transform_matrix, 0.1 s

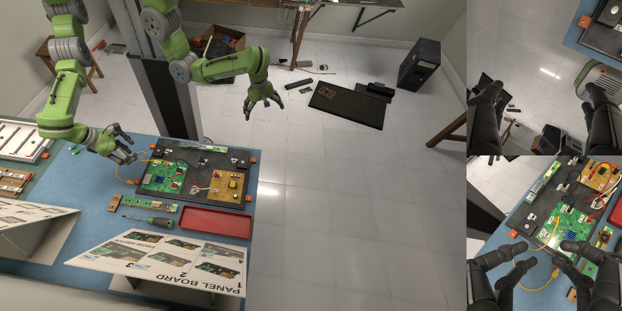R 403 63 143, -29 42 -86, 83 56 0, 44, tips 18 -30 130, 18 30 131, -18 20 146, -18 -20 146. L 127 525 175, -17 20 -96, 34 -91 -25, 126, tips 18 74 147, 18 -74 147, -18 -74 147, -18 74 147. Base. Camera 799 501 825, -55 -8 -83, -16 99 1
right matrix: -0.483 0.827 -0.290 0.403 0.713 0.563 0.418 0.063 0.509 -0.005 -0.861 0.143; gripper: 0.044; thumb: 0.018 -0.030 0.130; index: 0.018 0.030 0.131; middle: -0.018 0.020 0.146; ring: -0.018 -0.020 0.146
left matrix: 0.923 0.345 -0.173 0.127 0.376 -0.905 0.199 0.525 -0.088 -0.248 -0.965 0.175; gripper: 0.126; thumb: 0.018 0.074 0.147; index: 0.018 -0.074 0.147; middle: -0.018 -0.074 0.147; ring: -0.018 0.074 0.147
base: 0.000 0.000 0.000

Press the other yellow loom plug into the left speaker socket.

right matrix: -0.333 0.906 -0.262 0.421 0.709 0.424 0.564 0.037 0.622 0.002 -0.783 0.134; index: 0.018 0.030 0.130
left matrix: 0.923 0.345 -0.173 0.127 0.376 -0.905 0.201 0.524 -0.087 -0.250 -0.964 0.175
